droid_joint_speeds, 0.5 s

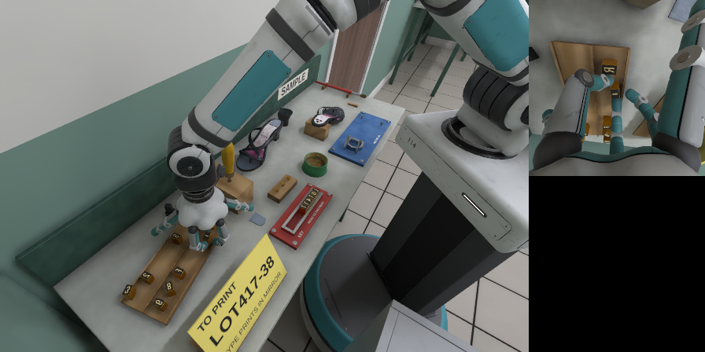R joints 2 48 90 0 42 -98, 646 -21 839, -1 0 -100, -10 100 0, 29, tips 0 -22 146, 112 -37 130, 13 18 147, -13 18 147, -112 -37 130. Torso joints 694. Base. Camera 619 338 1379, -19 -68 -71, -97 23 4

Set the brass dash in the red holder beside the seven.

[0.00, 0.00, 0.00, 0.00, 0.00, 0.00, 0.91, 0.000, 0.015, 0.000, 0.000, 0.000, 0.000, -0.011, -0.012, -0.002, 0.011, -0.014, -0.002, 0.000, 0.000, 0.000, 0.000, 0.000, 0.000, 0.000]
